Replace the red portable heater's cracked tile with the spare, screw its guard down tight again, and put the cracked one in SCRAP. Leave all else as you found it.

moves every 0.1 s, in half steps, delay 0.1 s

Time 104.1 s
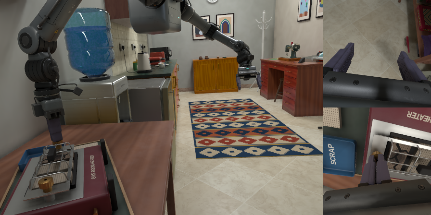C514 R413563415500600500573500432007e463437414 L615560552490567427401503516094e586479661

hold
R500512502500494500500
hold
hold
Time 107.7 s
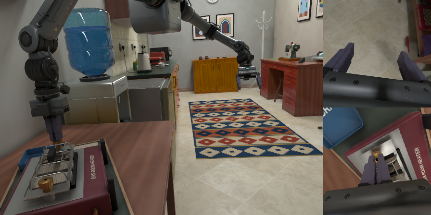C514 R413562415500600500600500491007e460434416 L615560552490567427401503516094e586479661

R500510502500456500500
R502510502500410500500
R502510502500390500500
R502510502500386500500
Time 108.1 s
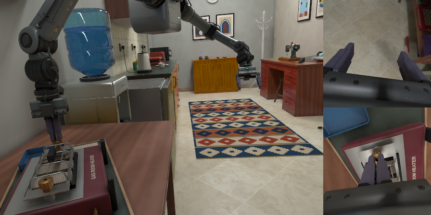C514 R413563415500600500594500534007e461435416 L614561552490567427401503516094e586479661

R502510502500386500500
R502510502500386500500
R502510502500386500500
R502510502500386500500
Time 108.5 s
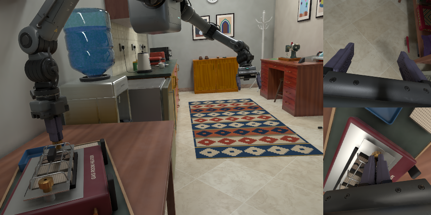C514 R413563415500600500537500593007e461435415 L614561552490567427401503516094e586479661

R502510502500386500500
R503510504500386500500
R501510504500386500500
R501510504500386500500
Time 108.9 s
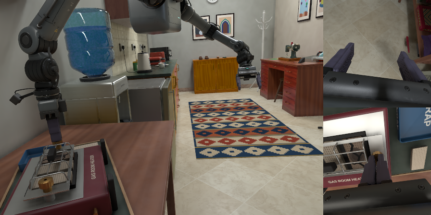C514 R413563414500600500455500589007e462436415 L614561552490567427401503516094e586479661

R501510504500386500500
R501510504500386500500
R500510502500386500500
R500510502500386500500
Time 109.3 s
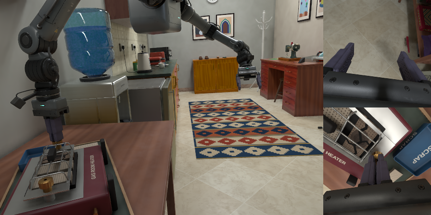C514 R413563415500600500401500515007e462436415 L614560552490567427401503516094e586479661

R500510502500386500500
R502510502500386500500
R502510502500386500500
R502510502500386500500
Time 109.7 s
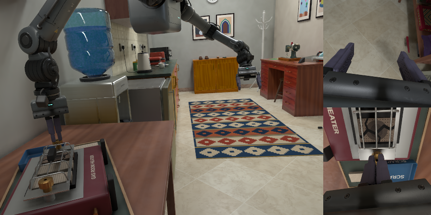C514 R413563415500600500417500444007e462436415 L614561552490567427401503516094e586479661

R500510502500386500500
R500510502500386500500
R503510504500386500500
R501510504500386500500
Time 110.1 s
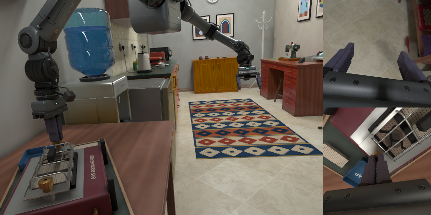C514 R413563415500600500497500400007e463437415 L614560552490567427401503516094e586479661

R500510502500386500500
R500510502500386500500
R500510502500386500500
R500510502500394500500
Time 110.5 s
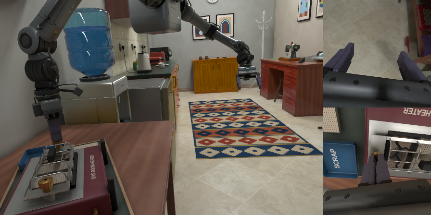C514 R413563415500600500566500425007e463437415 L614560552490567427401503516094e586479661

R502510502500432500500
hold
R500510502500494500500
hold
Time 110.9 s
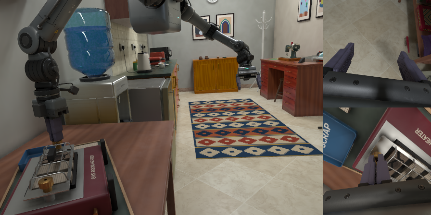C514 R413563415500600500590500456007e463438414 L614560552490567427401503516094e586479661

hold
R500500500500500500528
R500490500500506500500
R500488498500546500500
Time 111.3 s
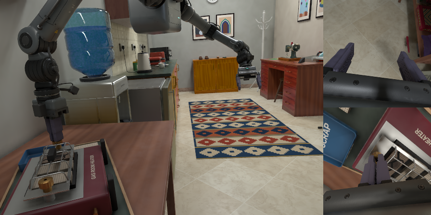C514 R413562415500600500589500454007e464437414 L615560552490567427401503516094e586479661

R500494498500588500500
R500500500500606500500
R500500502500612500500
R500500500500612500500
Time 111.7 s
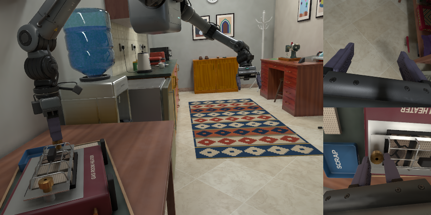C514 R413561415500600500544500410035e464436414 L615560552490567427401503516094e586479661

R500500500500612500500
R500500500500612500500
R500500500500610500500
R500502500500610500500
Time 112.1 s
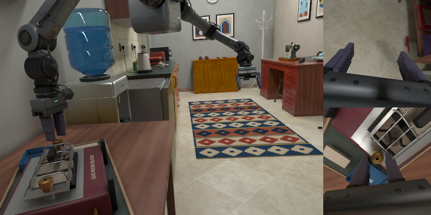C514 R413561415500600500452500412035e463436415 L615560552490567427401503516094e586479661

R500500500500612500500
R500500500500612500500
R500500500500604500500
R500502500500564500500
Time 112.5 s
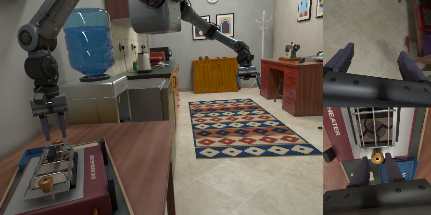C514 R413561415500600500403500476035e463435415 L615560552490567427401503516094e586479661

R500500500500522500500
R500500500
hold
R500502500
R498510500
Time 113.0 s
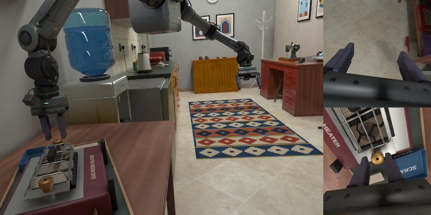C514 R413561415500600500401500485035e463435415 L615560552490567427401503516094e586479661

R498516500
R500518500
R500516500
hold
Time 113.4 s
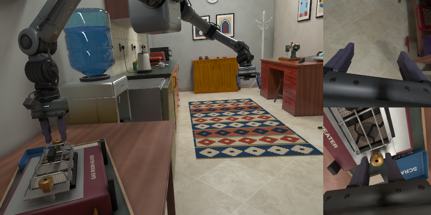C514 R413564415500600500401500485035e462437415 L615560552490567427401503516094e586479661

R500502500
hold
hold
R500500500500500500482
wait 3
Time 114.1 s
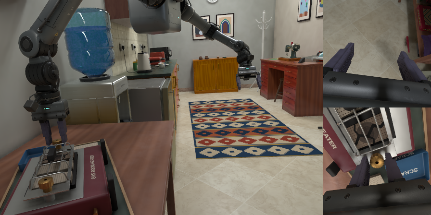C514 R413565415500600500401500485035e461438415 L615560552490567427401503516094e586479661

hold
hold
R500500500500498500500
R500500500500486500500
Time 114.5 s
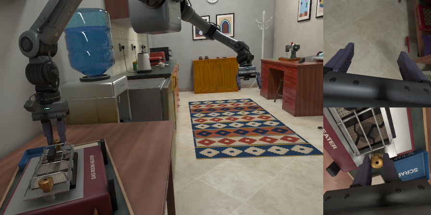C514 R413565415500600500401500485027e461438415 L615560552490567427401503516094e586479661

R500500500500470500500
R500500500500464500500
R500498500500464500500
R500496500500464500500
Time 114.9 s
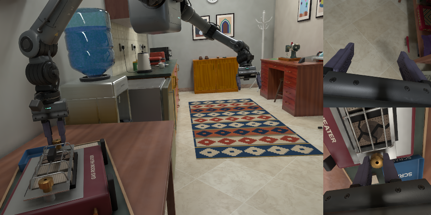C514 R413565415500600500407500464027e461438415 L615560552490567427401503516094e586479661

R500494500500466500500
R500496500500480500500
hold
R500500500
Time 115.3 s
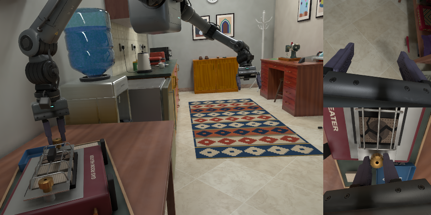C514 R413564415500600500415500447027e462438415 L615560552490567427401503516094e586479661

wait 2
R500496500
R500490500
R506482499
R516476499500504500500
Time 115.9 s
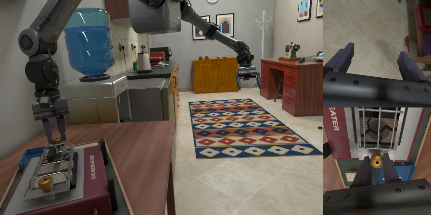C514 R413563415500600500415500447027e462437415 L615560552490567427401503516094e586479661

R534478497500510500500
R555484499502518500500
R573492499502522500500
R577500498500522500500
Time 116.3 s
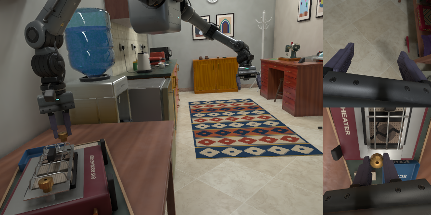C514 R420559415500600500411500454027e467430414 L614560552490567427401503516094e586479661

R567514498500520500500
R549528500500516500500
R527542501500508500500
R510548500
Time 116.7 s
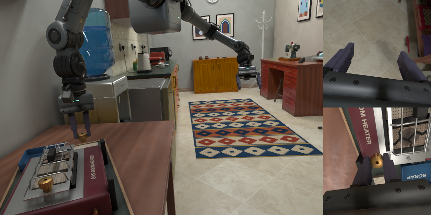C514 R436563414500600500405500468027e469427414 L615560552490567427401503516094e586479661

R502542500
R500532500
R500518498
R500508500
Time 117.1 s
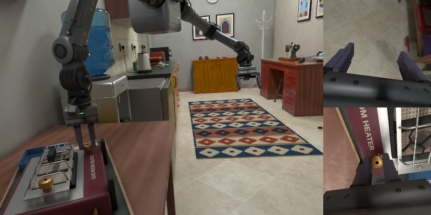C514 R436572415500600500405500468027e466433414 L615560552490567427401503516094e586479661

hold
hold
R500504500500502500510
R500504500500502500508
hold
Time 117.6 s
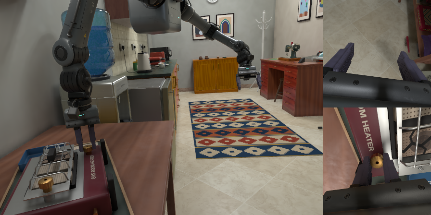C514 R436572415500600500405500469027e466433414 L615560552490567427401503516094e586479661

hold
hold
hold
R500494498
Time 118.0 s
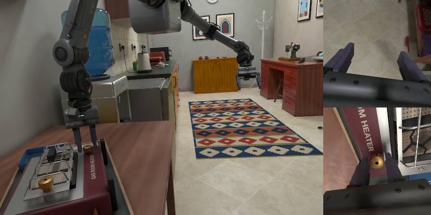C514 R436572415500600500405500469035e466433414 L614561552490567427401503516094e586479661

R500488498
R501478496500508500500
R500468490500522500500
R499466478500544500500
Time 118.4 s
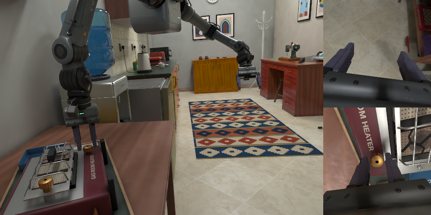C514 R436570414500600500404500471035e467431414 L615560552490567427401503516094e586479661

R501470465500568500500
R503474456500584500500
R502478453500590500500
R502480453500594500500
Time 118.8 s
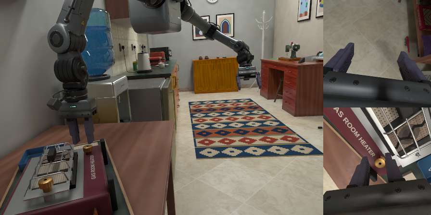C514 R437562406500600500404500526035e468424415 L615560552490567427401503516094e586479661

R502478453500596500500
R500480453500596500500
R500482449500594500500
R497484445500594502500
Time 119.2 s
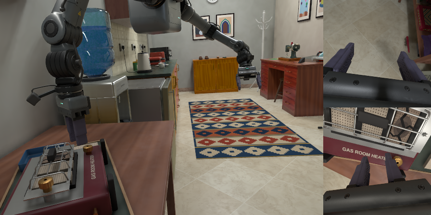C514 R437558395500600500445500584035e467421416 L615560552490567427401503516094e586479661

R496488444500596500500
R494494440500596500500
R491498438500594500500
R489498437500594500500
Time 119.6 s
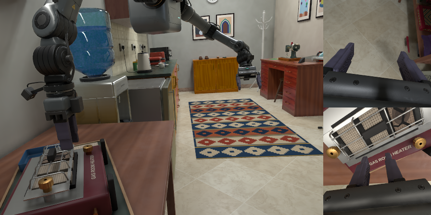C514 R436556384500600500506500600035e464421417 L615560552490567427401503516094e586479661

R489500437500596500500
R489498435500596500500
R491498435500596500500
R491498438500592500500
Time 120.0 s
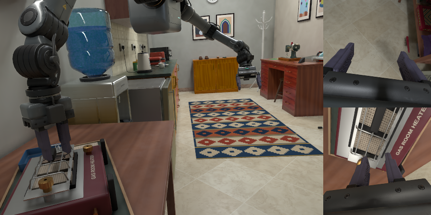C514 R434555368500600500577499564035e459430417 L615560552490567427401503516094e586479661

R490500443500586502500
R493500455500570502500
R495500468498546500500
R496500482498524500500
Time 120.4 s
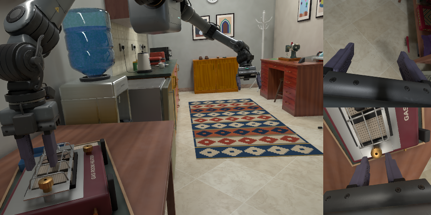C514 R432555357500600501599500511035e458438416 L615560552490567427401503516094e586479661

R499500494
R500500500500502500500
hold
hold
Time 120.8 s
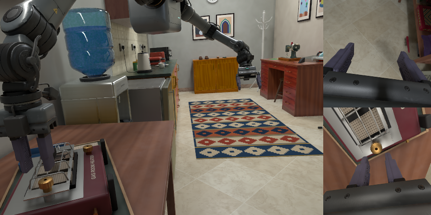C514 R432555355500600500600500504035e458439416 L615560552490567427401503516094e586479661

R500504502500500500473
R501510506
R500520510
R500528512
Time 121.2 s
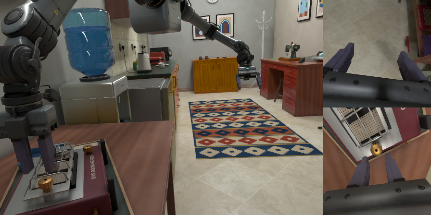C514 R432557356500600500600500504035e458440416 L615560552490567427401503516094e586479661

R500528512
R500526508
R499520504
R500514500
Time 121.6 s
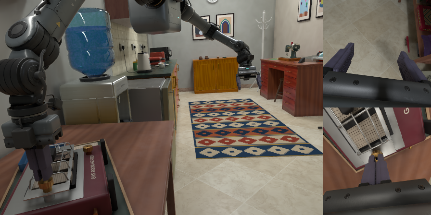C514 R432563358500600501600500504006e459443416 L615560552490567427401503516094e586479661

R500510500
R500508500
R500510502
R500510502500500500500
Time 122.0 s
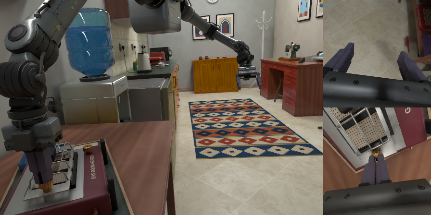C514 R432563358500600500600500504006e459445416 L615560552490567427401503516094e586479661

hold
R503510504
hold
hold
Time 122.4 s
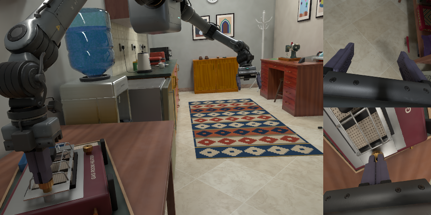C514 R431563358500600500600500504005e459445416 L614561552490567427401503516094e586479661

R503512504
R503514504500492500500
R503514504500452500500
R503514504500410500500
R503514505500392500500
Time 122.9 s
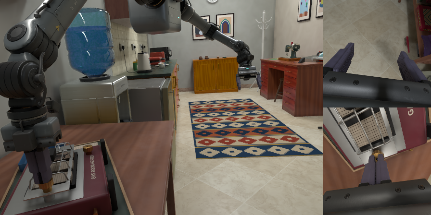C514 R431563358500600500598500519005e459445416 L614560552490567427401503516094e586479661

R503516505500388500500
R501516506500386500500
R501516506500388500500
R499516506500388500500
